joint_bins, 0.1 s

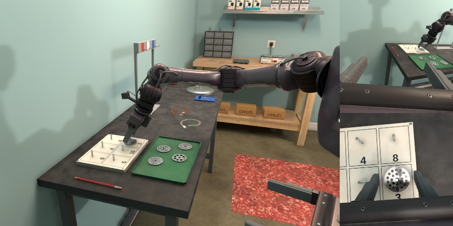R joints 49 65 -37 70 -72 -32 -70, 580 -557 45, 37 -24 -90, -54 -84 0, 66. L joints -11 15 13 134 -62 -6 -137, 442 72 192, 58 -81 -7, -81 -59 6, 110. Torso joints 648. Camera 709 350 495, -29 -89 -36, -95 31 2

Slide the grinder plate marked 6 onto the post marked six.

126 128 127 128 131 129 127 153 128 128 128 128 128 128 128 255 128
